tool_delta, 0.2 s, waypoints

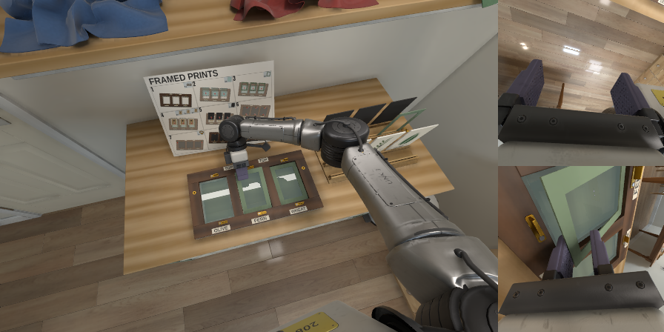R -26 654 259, 15 76 -63, 18 -65 -74, 26. L -377 240 -133, 0 100 0, 94 0 34, 94. Base. Head -20 66. Camera 1522, 0 91 41, 100 0 0

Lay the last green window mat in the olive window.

R500493491500500500500 L500500500 B500500500
